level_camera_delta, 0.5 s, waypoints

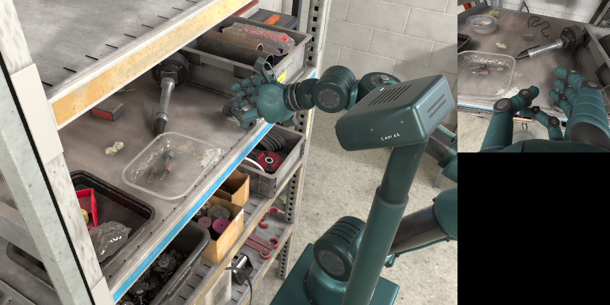R 16 578 840, -78 48 41, 40 -13 91, 21, tips 0 0 139, 35 43 147, 12 43 147, -12 36 147, -35 -19 126. Camera 688, 0 65 76, 100 0 0

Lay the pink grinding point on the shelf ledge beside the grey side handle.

R456508468515457474499t500500500i500500500m500500500r500500500l500497489
